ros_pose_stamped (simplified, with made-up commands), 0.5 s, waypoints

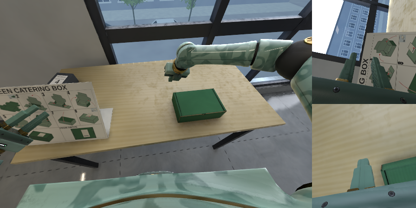R 595 -113 936, 37 16 -92, 0 -99 -17, 0. L 342 368 1052, 81 -58 0, 0 0 -100, 30. Base. Camera 137 -4 1365, 57 -3 -82, -6 -100 0
right_pose: {position: {x: 0.5947, y: -0.1131, z: 0.9365}, orientation: {x: -0.978, y: 0.016, z: -0.188, w: 0.083}}
right_gripper: {position: 0.0000}
left_pose: {position: {x: 0.3420, y: 0.3683, z: 1.0520}, orientation: {x: -0.325, y: 0.629, z: -0.629, w: 0.321}}
left_gripper: {position: 0.0303}
base: {forward: 0.0000, left: 0.0000, turn_left: 0.000}

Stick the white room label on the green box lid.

right_pose: {position: {x: 0.5948, y: -0.1132, z: 0.9364}, orientation: {x: -0.978, y: 0.016, z: -0.188, w: 0.083}}
base: {forward: 0.0064, left: 0.1247, turn_left: -0.032}
